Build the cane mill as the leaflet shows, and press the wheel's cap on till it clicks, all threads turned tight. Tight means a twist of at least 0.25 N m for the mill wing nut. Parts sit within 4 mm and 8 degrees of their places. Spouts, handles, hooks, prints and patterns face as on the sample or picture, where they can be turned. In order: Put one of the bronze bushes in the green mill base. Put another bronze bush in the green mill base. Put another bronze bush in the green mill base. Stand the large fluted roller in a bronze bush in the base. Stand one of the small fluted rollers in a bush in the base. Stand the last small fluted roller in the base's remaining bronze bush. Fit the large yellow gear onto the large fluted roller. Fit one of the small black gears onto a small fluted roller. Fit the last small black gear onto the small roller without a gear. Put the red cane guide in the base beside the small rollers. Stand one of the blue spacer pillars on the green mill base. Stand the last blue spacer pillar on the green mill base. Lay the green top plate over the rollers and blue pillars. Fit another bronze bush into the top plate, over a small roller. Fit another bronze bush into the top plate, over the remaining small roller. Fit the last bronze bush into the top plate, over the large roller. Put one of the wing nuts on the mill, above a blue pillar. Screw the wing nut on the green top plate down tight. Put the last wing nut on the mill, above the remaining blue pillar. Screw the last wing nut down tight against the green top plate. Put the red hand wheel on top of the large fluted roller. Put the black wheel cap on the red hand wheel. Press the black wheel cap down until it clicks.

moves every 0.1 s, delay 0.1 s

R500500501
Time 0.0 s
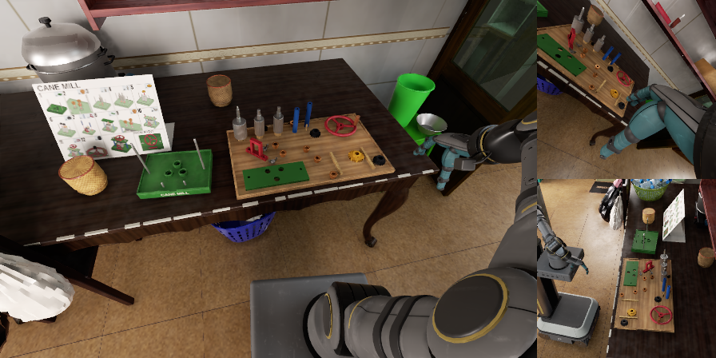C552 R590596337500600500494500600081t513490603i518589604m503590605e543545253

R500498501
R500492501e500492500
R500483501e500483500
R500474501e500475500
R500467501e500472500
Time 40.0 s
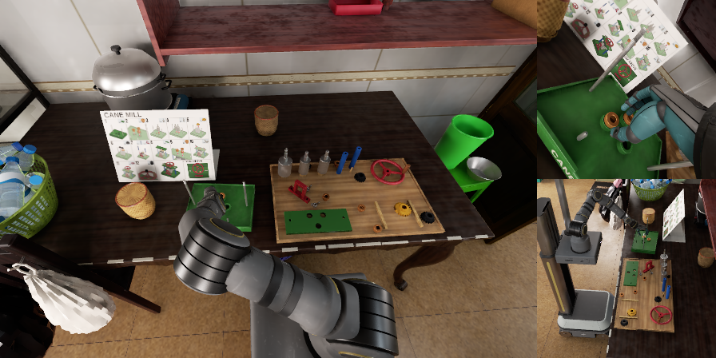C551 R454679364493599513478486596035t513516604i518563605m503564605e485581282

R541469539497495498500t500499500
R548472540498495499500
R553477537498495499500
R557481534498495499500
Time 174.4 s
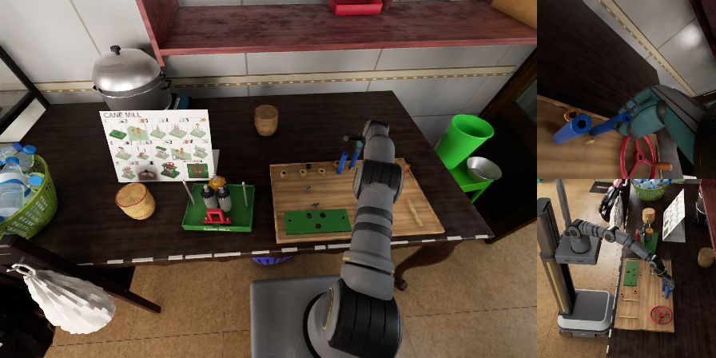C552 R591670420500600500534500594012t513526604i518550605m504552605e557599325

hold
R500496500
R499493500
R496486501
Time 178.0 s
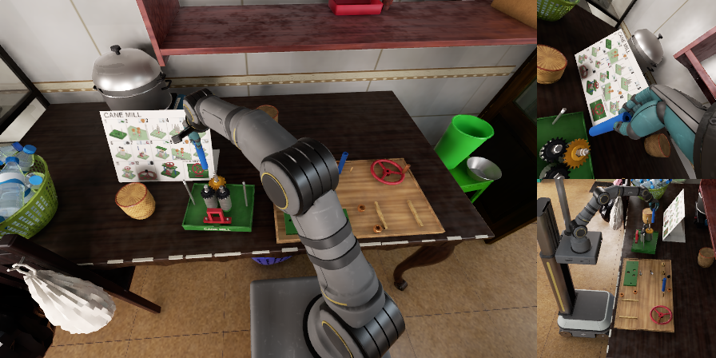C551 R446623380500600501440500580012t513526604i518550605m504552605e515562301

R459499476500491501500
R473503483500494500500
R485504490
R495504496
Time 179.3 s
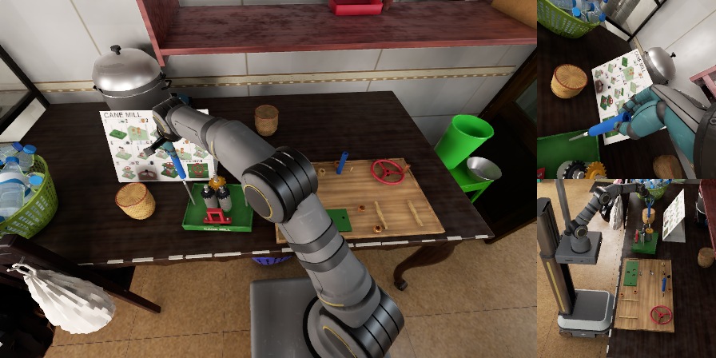C551 R432624372500600501432500574012t513526604i518550605m504552605e508566300

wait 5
R501499499
R501500497
R501501496
R501501495501499501500
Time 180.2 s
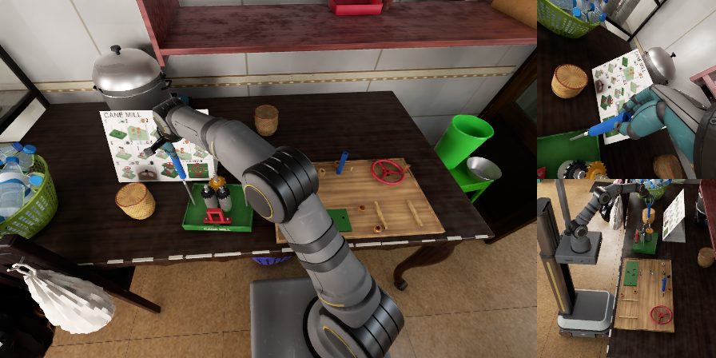C551 R432624371500600501432500574012t513526604i518550605m504552605e508565300

R502502495
R502503495
R501504497
R501505498
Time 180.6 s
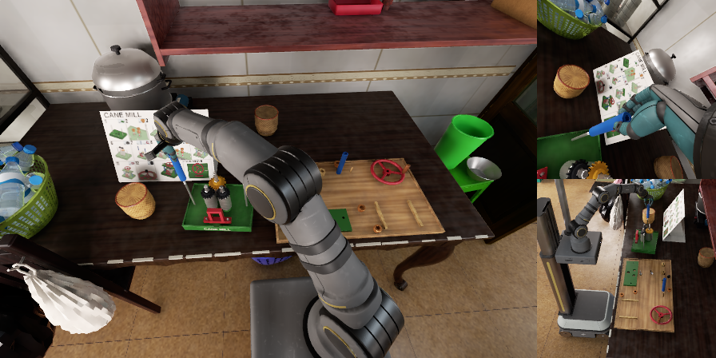C551 R432625369499600502432498573012t513526604i518550605m504552605e509564299

R501506500
R501505500
R501504500
R501502500
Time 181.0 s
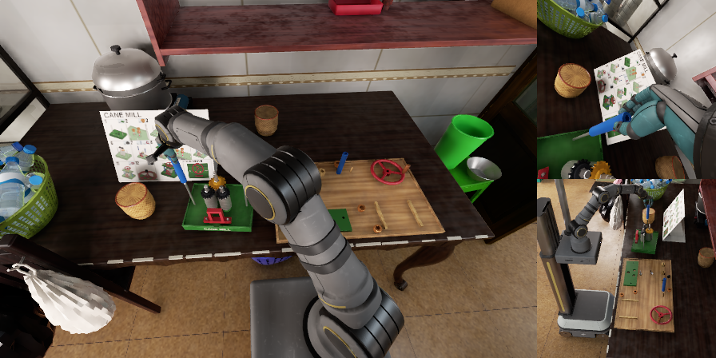C551 R432627369499600501432498573012t513526604i518550605m504552605e509564299

hold
hold
hold
R501504500
R501509500
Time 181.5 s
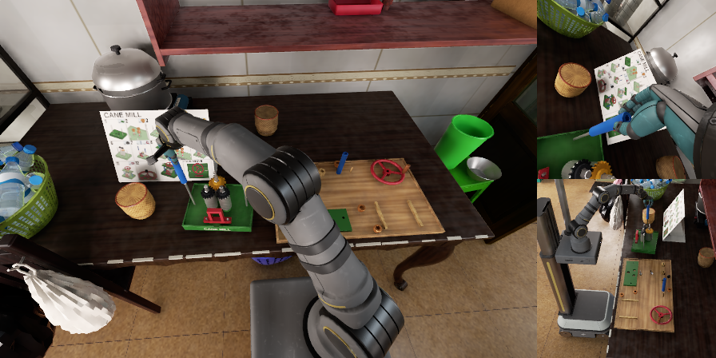C551 R432628369499600501432498573012t513526604i518550605m504552605e509564299

R501520500
R501528501
R501536500
R501540500
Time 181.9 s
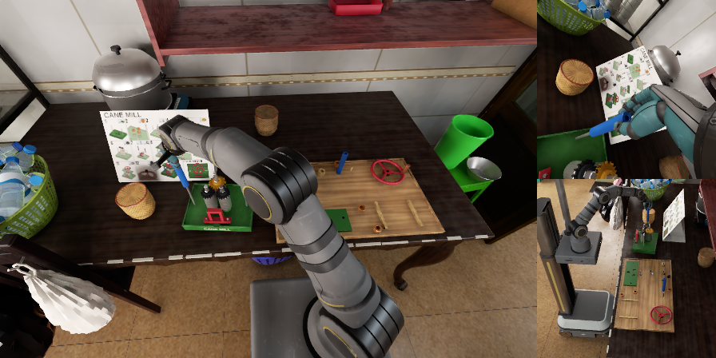C551 R432635369499600501432499573012t513526604i518550605m504552605e508566300

R501541500
R502541500
R502541500
R501539500
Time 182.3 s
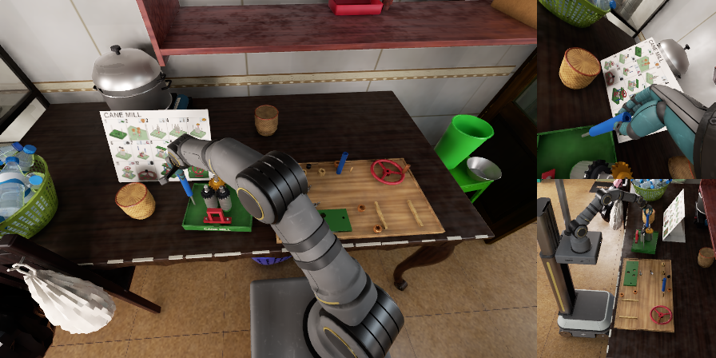C551 R432649369499600501432499573012t513526604i518550605m504552605e505570302

R501535500
R501529500
R501522500
R501515500
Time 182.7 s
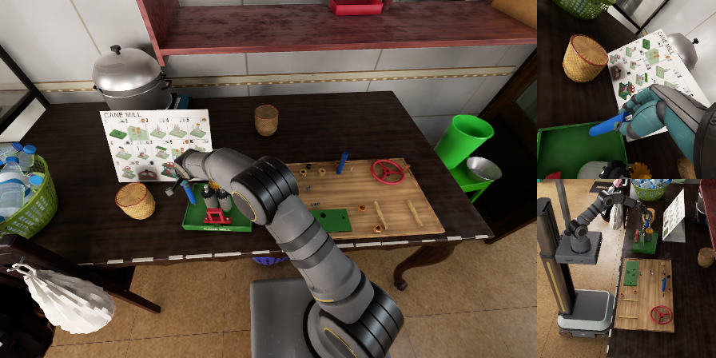C551 R432661369499600501432499573012t513526604i518550605m504552605e502576304

R501509500
R501505500t500517494m500492496
hold
hold
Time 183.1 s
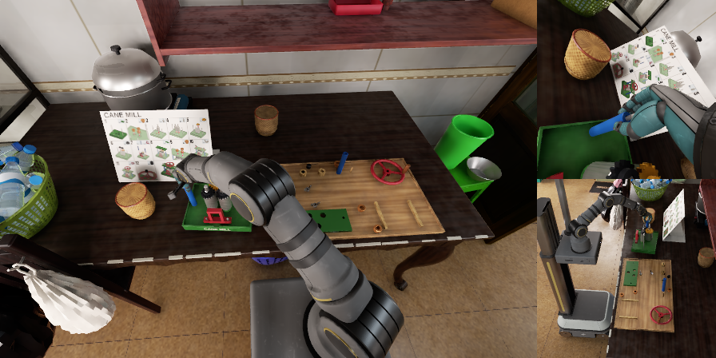C551 R432664369499600501432498573012t513526604i518550605m503552605e501577305

hold
Rt501513497i500492498m501494498
Rt500504499i500497499m500498499
R501498500t500499500i500501500m500501500
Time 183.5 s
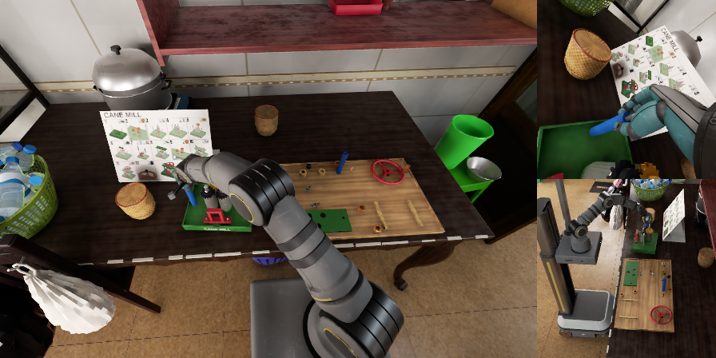C551 R432664369499600501432498573013t512525604i518550605m503552605e501577305

R501498500i499502500m500501500
R501497500t500499500i500502500m500502500
R501496501t500498500i500502500m500502500
R501493501t500494500i500507500m500506500
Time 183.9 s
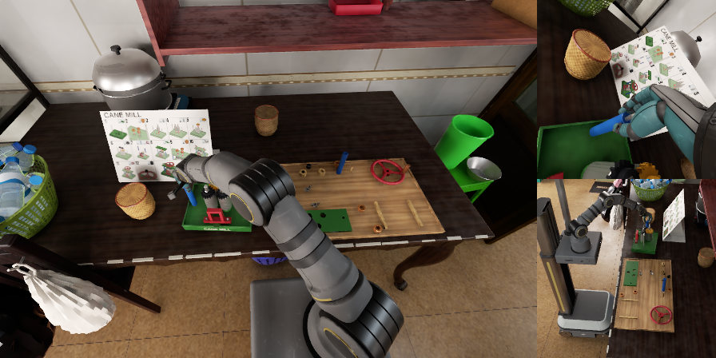C551 R432663369499600501432498573017t512524604i518552606m503554605e502577305

R501487500t500493500i500509500m500507500
R501476500t501495500
R503467500500501500500m501503500
R510462503500502500500
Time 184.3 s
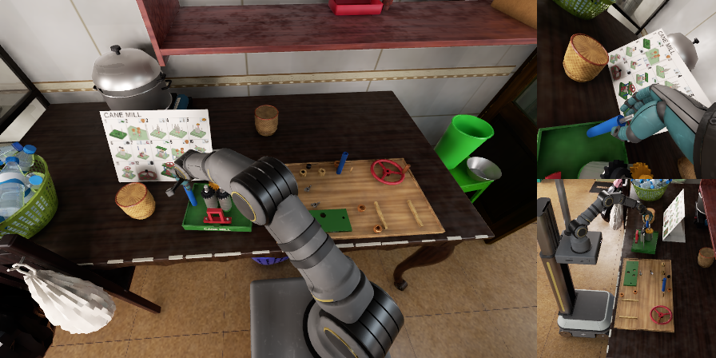C551 R432657369499600502432498573031t513518604i518561606m503561605e503574304

R520463505500503500500
R536469510500506500500
R550476513500508500500
R561484516500510500500
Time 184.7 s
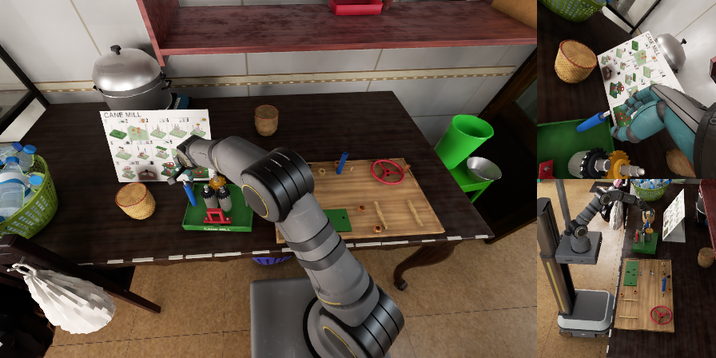C551 R440647371499600502435498576031t513517604i518561606m504561605e507568302

R566489518499510500500
R568493518499511499500
R569495519499511499500
R570496519500511499500
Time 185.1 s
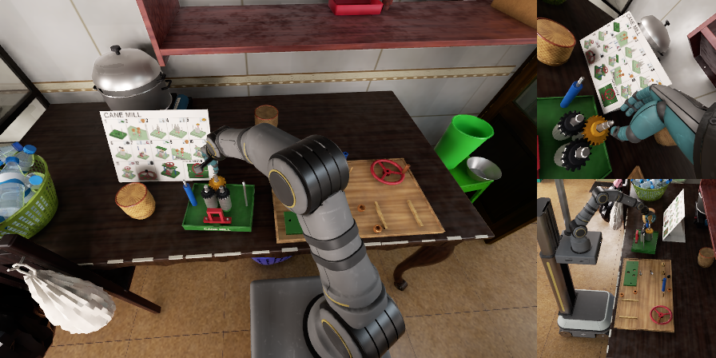C552 R456645377499600501445499584031t513517604i518561606m504561605e512562300

R570498519500511500500
R570499519500511500500
R570501519499511500500
R569502520499511500500
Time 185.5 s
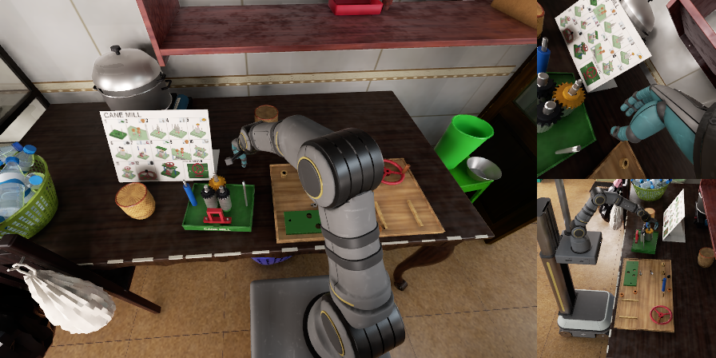C552 R482645384500600501458499591031t513517604i518561606m504561605e524558300

R569504521499511500500
R569505521500511500500
R569507521500511500500
R569507521500511499500
